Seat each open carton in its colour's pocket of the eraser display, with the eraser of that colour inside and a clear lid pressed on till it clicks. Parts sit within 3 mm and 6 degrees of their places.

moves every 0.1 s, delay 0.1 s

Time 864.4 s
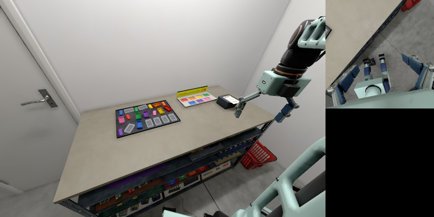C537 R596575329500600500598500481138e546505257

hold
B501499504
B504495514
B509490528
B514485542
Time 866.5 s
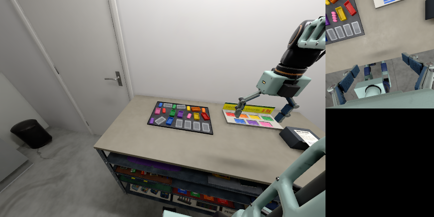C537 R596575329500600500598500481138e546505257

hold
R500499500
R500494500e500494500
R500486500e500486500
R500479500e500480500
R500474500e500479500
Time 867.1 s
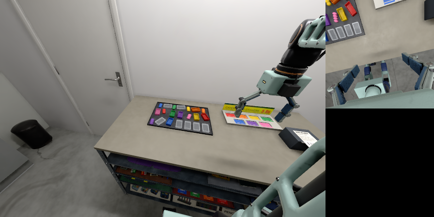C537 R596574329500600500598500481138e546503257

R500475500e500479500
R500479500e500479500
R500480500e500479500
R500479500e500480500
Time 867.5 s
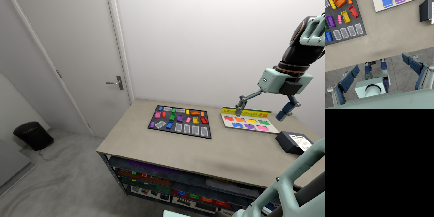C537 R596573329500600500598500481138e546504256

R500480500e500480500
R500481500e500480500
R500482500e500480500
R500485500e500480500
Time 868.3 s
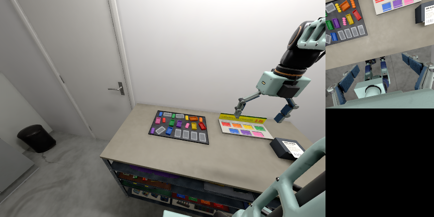C537 R596575329500600500598500481138e546505257

hold
R499505506501503500460
R497511514502506500460
R495520526503511499460
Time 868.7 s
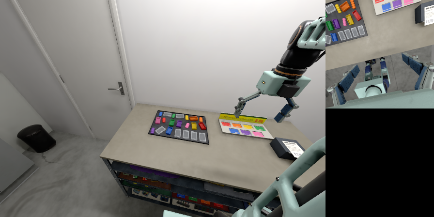C537 R596576331500600501598500478135e547505258

R493528538504517498460
R491537550506523497460
R489544558507527496471
R488548561508528496500
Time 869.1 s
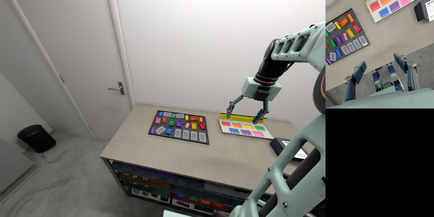C537 R593590349504600506587499451083e550507269

R489552562508528495500
R489555562507529494500
R488557562506529493500
R488556563506528493500
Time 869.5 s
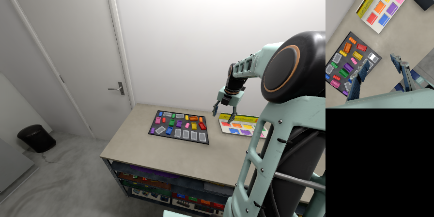C537 R588613375516598511559499419076e550517292

R489553560505527492500
R491551553504525493500
R491547545503521494500
R495539531503514495500
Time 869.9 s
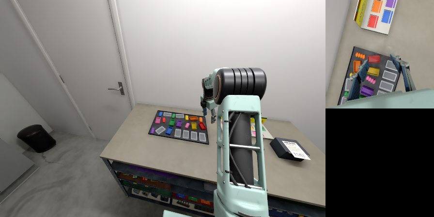C537 R583636399529595506524499403076e543539317

R497532518502508497500
R499522508
R500514503501501499500
R500506501
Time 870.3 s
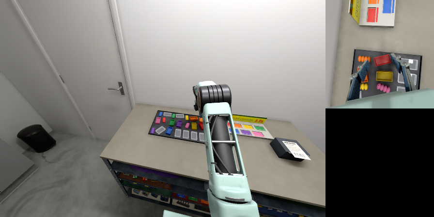C537 R582648406534594504513499401076e541548323

R500502500
hold
hold
R500504498
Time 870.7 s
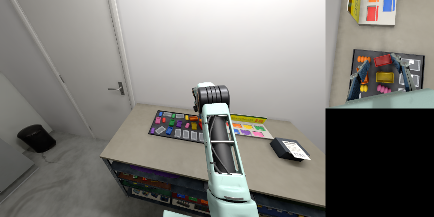C537 R582649406534594504513500401076e541548324

R500508496
R500512495500500501500
R500513496
R500514497
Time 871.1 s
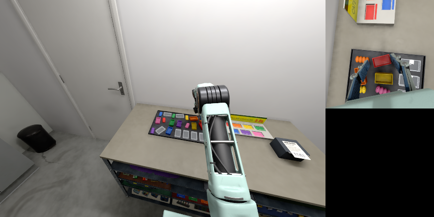C537 R582653404534594504513500401076e541549324

R499511499
R499507500
R500504500500500500490
hold
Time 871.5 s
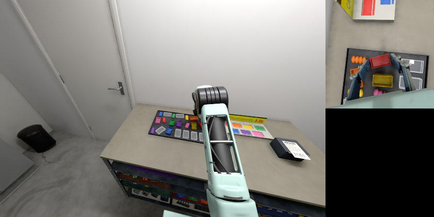C537 R582657404533594504513500401076e541550325

hold
hold
hold
R500496500
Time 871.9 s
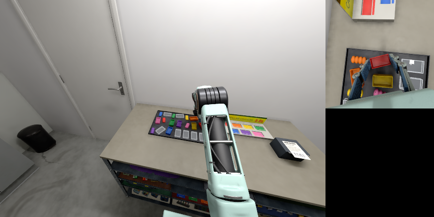C537 R582657404533594504513500401067e541550325

R500491500
R501485500
R503481500500498500500
R510480501500493500500
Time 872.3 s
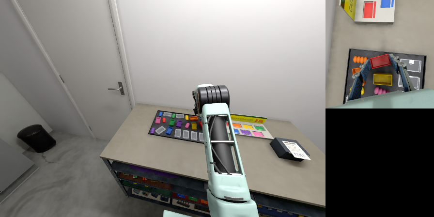C537 R582652404533594505514500401067e541547323

R519480502500487500500
R532484503500479500500
R541488505501473500500
R548494506501468500500
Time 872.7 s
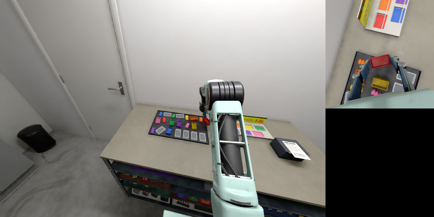C537 R595645405531594514542500409067e551542318

R551498506500465500500
R553500506500464499500
R552500506501464500500
R548502506501466500500
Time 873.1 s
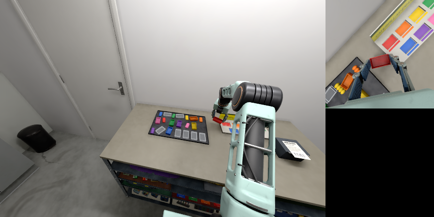C537 R616645408519594528582500442067e573544313

R546503506501468500500
R537506505500474500500
R527508503500481499500
R515509501501489499500
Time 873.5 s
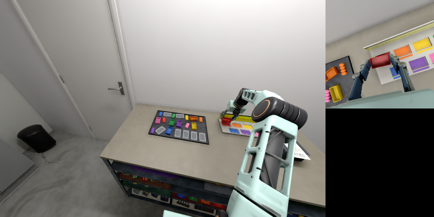C537 R632647410507594533597501477067e590557310

R506509500501495500500
R502507500
R500505501
R500502501
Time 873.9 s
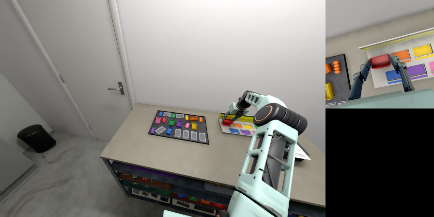C537 R634650410505594534598501482067e592560310

hold
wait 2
R499502500
R498505500
R498509500
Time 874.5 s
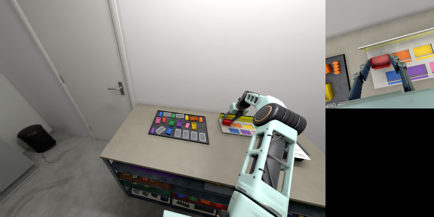C537 R634651410506594534598501481067e592560311

R499510500
R500509500
R500507500
R500505499
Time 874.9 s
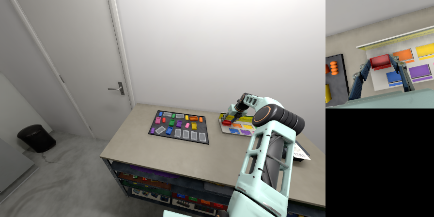C537 R634654410506594534598501481067e592562311

R500503500
hold
hold
hold
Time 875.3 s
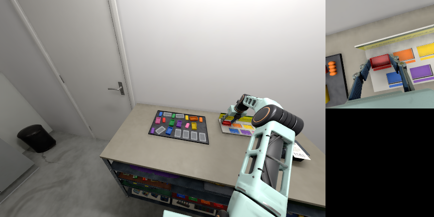C537 R634655410506594534598501481067e592562311

R500500500500500500504
hold
hold
hold
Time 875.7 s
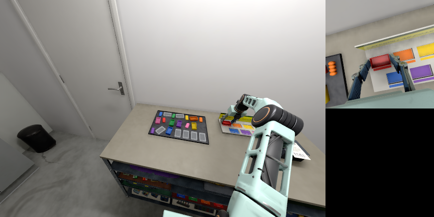C537 R634655410506594534598501481071e592562311

R500498500
R500494499
R500488499
R500483500
R497482500500499500500
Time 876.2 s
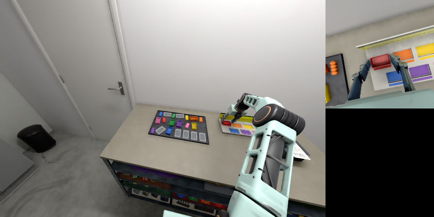C537 R634652410506594534598501481071e592560310

R492483499500497499500
R481488497500494500505
R467493495500489500500
R453498493500485500500
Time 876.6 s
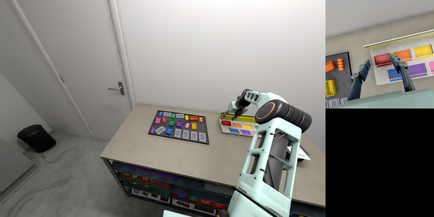C537 R628646409504594535599500488072e590552308

R441500491499481500500e494476487
R434501489499478500500
R432501488499477500500
R432500489500477500500
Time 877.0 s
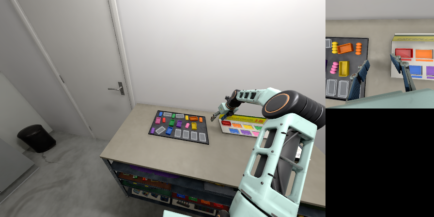C537 R602646405495594534599499517076e586542303

R430500489500476501500
R431501488499477501500
R433501489499477500500
R432501489499477500500
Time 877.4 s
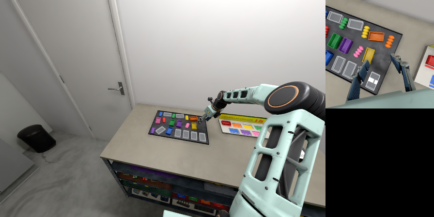C537 R576646400485594531589499546076e582538301

R432500489499478501500
R433500489500478501500
R433501489500477500500
R434504489500477500500
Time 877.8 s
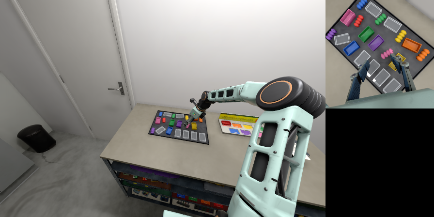C537 R543646395475594523565499576076e575536305

R440508491499480500500
R450511492499483501500
R463512494500488501500
R479510497501493501500e498510508
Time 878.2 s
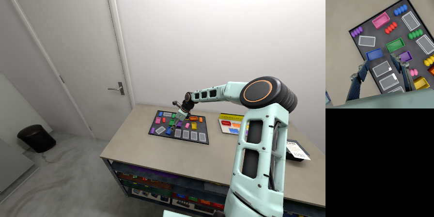C537 R519650391470594514541500591076e569540311

R491507499
R498505499500499500500
hold
R500501500
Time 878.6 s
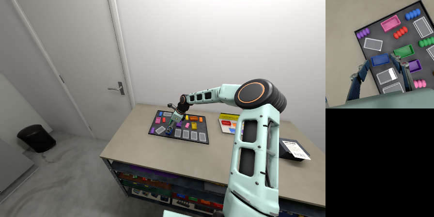C537 R515652390469594513537499593076e569541313

hold
hold
R499505501500501501500
R498509502
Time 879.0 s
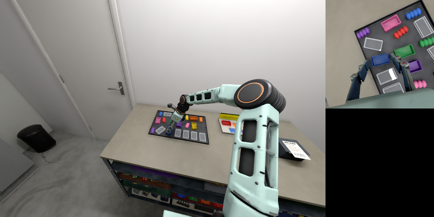C537 R515653391468594513537500593076e569542313

R498511502499501501500
R499510501
R500507500
R500503500500500500491
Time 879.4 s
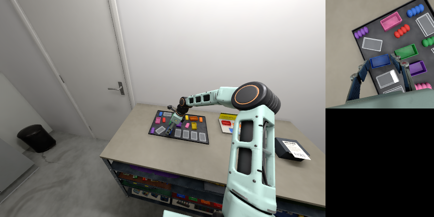C537 R514657391468594512538501593076e569545315

hold
hold
hold
hold
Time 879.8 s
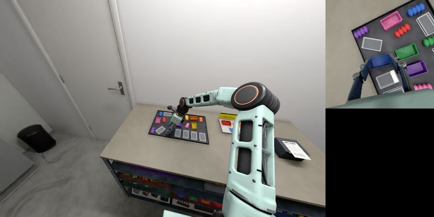C537 R514657391468594512538501593067e569545315

R500497500
R500492500
R501485500
R504480500501501500500
R513479500500504500500
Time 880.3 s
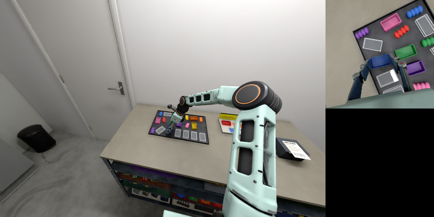C537 R514653391468594513538501592067e569542313

R525480499500508500500
R540484500500512500500
R552489500500516500500
R560495501499519500500
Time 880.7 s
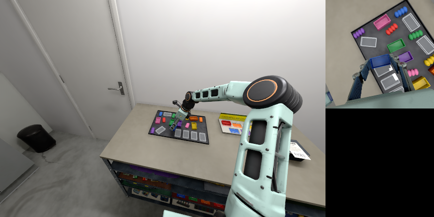C537 R528645391470594518551500586067e574535305

R565499500499520500500
R567501500500521500500
R569501500500521500500
R567500500500521500500
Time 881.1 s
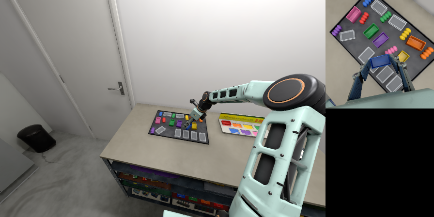C537 R556645391476594525575501567067e581533297

R568500501500521499500
R567500501499521499500
R568500501499521500500e514506494
R565500500500521500500e514507495
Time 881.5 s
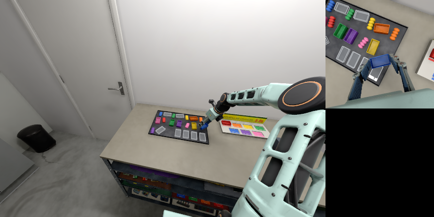C537 R585644391485594530592501540067e586534294

R568501499500521499500
R566500500500521499500
R567501500500521499500
R565503500500520500500
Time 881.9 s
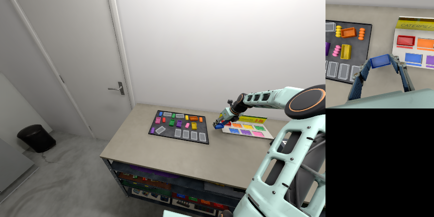C537 R614645391496594533600501510067e591539294

R560505500500519500500
R548509501500515499500
R534512501500511499500
R519513501501506499500
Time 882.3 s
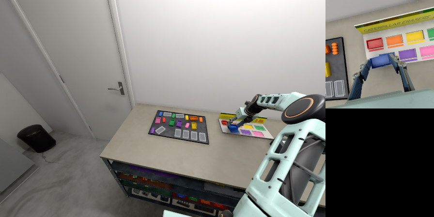C537 R637648391503594533599502485067e596547298

R508512500501503499500
R502510499
R499508500
hold
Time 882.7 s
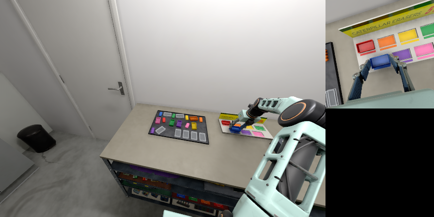C537 R641653391506594533598501481067e597550298

hold
hold
hold
R500502500
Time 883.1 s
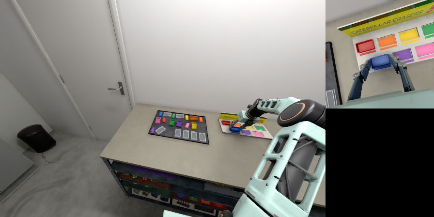C537 R641653391506594533598501481067e597550298

R501504501
R500506501
R500505500
R500503499
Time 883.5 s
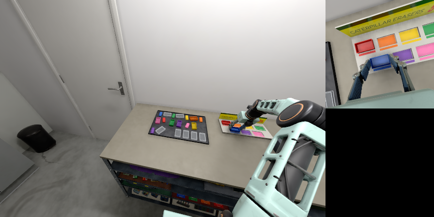C537 R641655391506594533598501481067e597551299

hold
hold
hold
R500500501500500500504
hold
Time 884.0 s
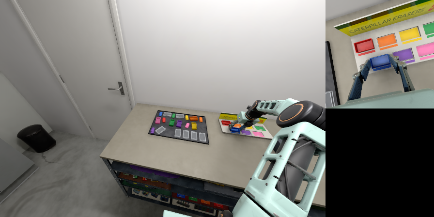C537 R641655391506594533598501481069e597551299

R500498500
R499494499
R499488500
R500483500
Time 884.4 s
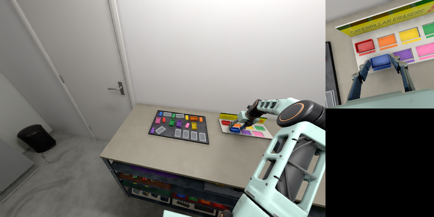C537 R641653391506594533598501481071e597550298

R498481501500499500500
R492483501500497500500
R481488503500492500505
R468494506500486500500
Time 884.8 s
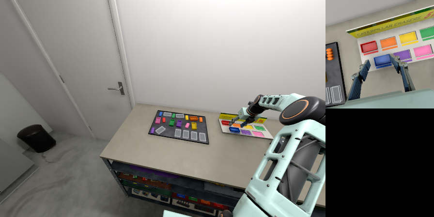C537 R637646392504594534599501486071e595546297

R453499509500481500500
R441500511500477500500
R432500513500473500500
R432500513500472500500e494499505
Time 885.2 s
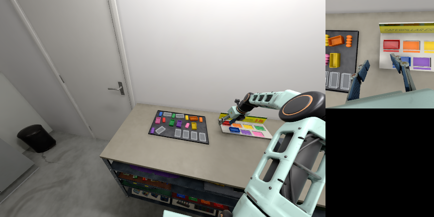C537 R613645396493594533598500520076e592542297

R432500512500472500500e495502508
R431500512500472500500
R430500513500472500500
R430501513500472501500
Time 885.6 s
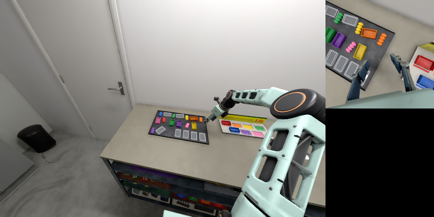C537 R583645402481594528581500558076e588544302

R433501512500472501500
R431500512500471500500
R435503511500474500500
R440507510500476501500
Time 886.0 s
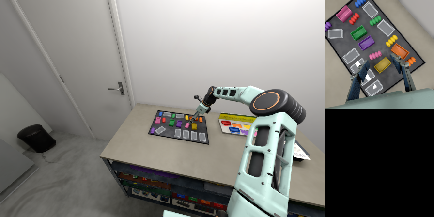C537 R553646407471594517550500586076e580550313

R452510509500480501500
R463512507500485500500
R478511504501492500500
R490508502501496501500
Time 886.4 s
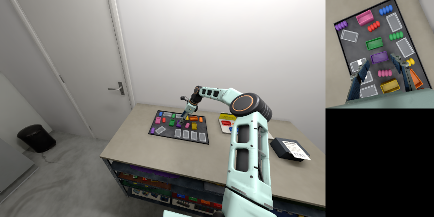C537 R537651410468594510529500596076e573557320

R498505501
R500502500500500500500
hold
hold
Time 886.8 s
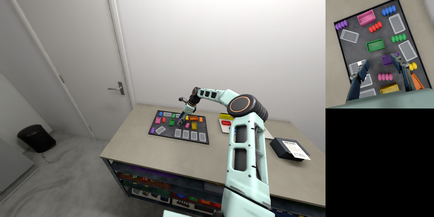C537 R536652410467594509528500596076e573558321

hold
R504501509
R507501519500501500500
R509502523
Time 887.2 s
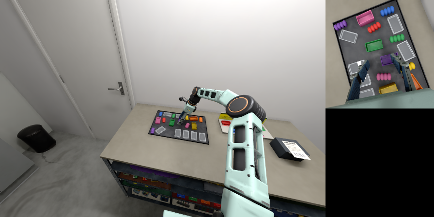C537 R538652414467594510528500596076e572562323

R508501521
R506500512
R502500504
hold
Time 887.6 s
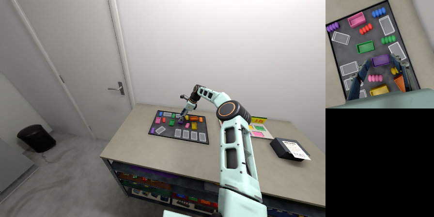C537 R540652420467594509529500596076e569568327

hold
R499506500
R499511500501500500500
R499513501
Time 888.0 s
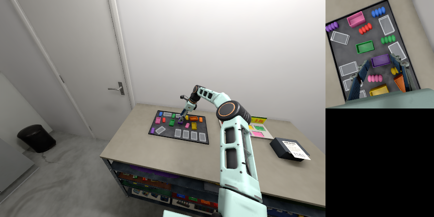C537 R540655420467594510529500596076e569569327

R501510501
R500507500
R500504500500500500490
hold
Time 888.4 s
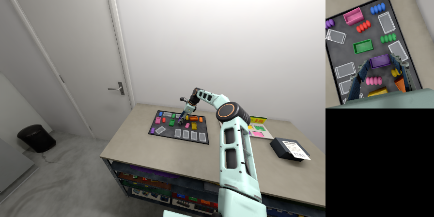C537 R540658420467594510529499596076e569571327

hold
hold
hold
R500496500
R500491500
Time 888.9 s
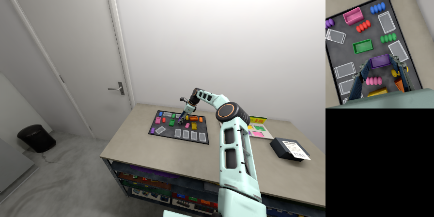C537 R540658420467594510529500596066e569570327

R501485499
R504481499500502500500
R512479497500505500500
R523480493500508501500e518483486
